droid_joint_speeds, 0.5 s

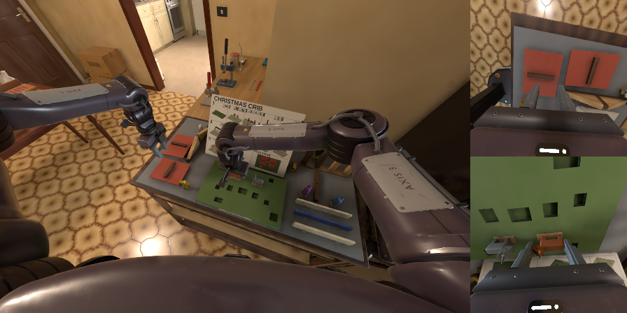R joints 87 2 -109 80 -71 -15 3, 499 31 71, 25 -7 -97, 25 97 0, 61. L joints 106 49 -125 79 -69 15 21, 544 361 143, 0 -1 -100, 99 -17 0, 36. Torso joints 830. Base. Head 4 52. Camera 132 8 674, 61 4 -79, 7 -100 0

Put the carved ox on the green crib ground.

[-0.01, -0.01, -0.01, -0.02, 0.01, 0.00, -0.01, 0.31, 0.00, 0.00, 0.00, 0.00, 0.00, 0.00, 0.00, 0.67, 0.000, 0.000, 0.000, 0.000, 0.00, 0.00]
